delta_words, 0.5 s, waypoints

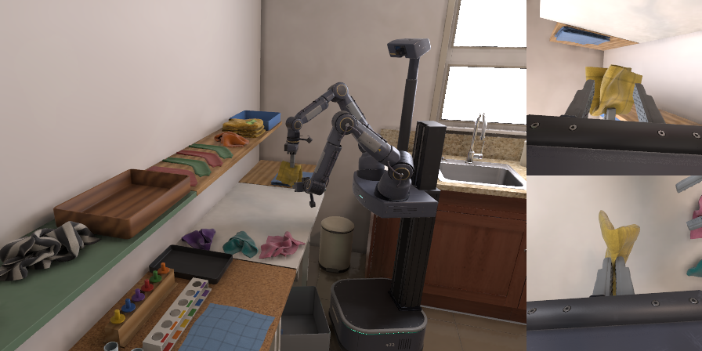R 165 628 1979, 0 100 0, -19 0 -98, 4. L 198 700 1848, -23 34 91, -97 0 -25, 51. Base. Camera 1670, 0 33 94, 100 -1 0

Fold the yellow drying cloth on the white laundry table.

R right 0 open 2 L left 7 down 7 away 62 tipaway 0 close 6 B500500500
